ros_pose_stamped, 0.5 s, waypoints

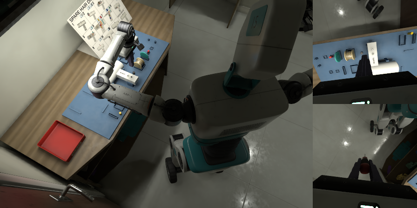R 332 -359 290, 0 0 -100, 20 98 0, 29. L 478 362 139, 0 0 -100, -78 62 0, 0. Base. Camera -251 365 1091, 43 -9 -90, -20 -98 0
right_pose: {position: {x: 0.3316, y: -0.3591, z: 0.2900}, orientation: {x: 0.100, y: 0.995, z: 0.002, w: 0.001}}
right_gripper: {position: 0.0288}
left_pose: {position: {x: 0.4784, y: 0.3616, z: 0.1393}, orientation: {x: 0.435, y: -0.901, z: -0.002, w: 0.001}}
left_gripper: {position: 0.0000}
base: {forward: 0.0000, left: 0.0000, turn_left: 0.000}

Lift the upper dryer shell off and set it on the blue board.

right_pose: {position: {x: 0.3309, y: -0.3591, z: 0.2903}, orientation: {x: 0.100, y: 0.995, z: 0.002, w: 0.002}}
right_gripper: {position: 0.0002}
left_pose: {position: {x: 0.4778, y: 0.3615, z: 0.1398}, orientation: {x: 0.435, y: -0.901, z: -0.002, w: 0.001}}
base: {forward: 0.0001, left: 0.0000, turn_left: -0.010}
